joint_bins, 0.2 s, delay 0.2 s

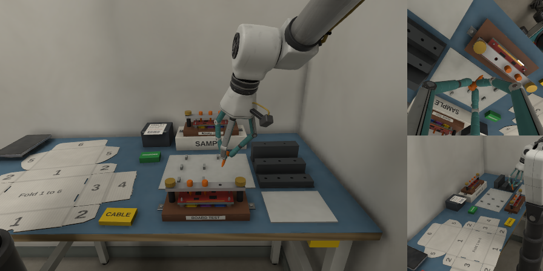R joints 63 103 -97 115 -91 39 86, 334 -430 134, 28 18 -94, -23 97 11, 11, tips 0 -14 199, 8 5 198, -11 7 199. Torso joints 530. Base. Camera -218 -435 435, 91 11 -41, 10 -99 -4

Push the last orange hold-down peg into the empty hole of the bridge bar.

140 142 108 144 72 110 152 0 128 128 128 128 128 128 128 128 128 128 128 128 128
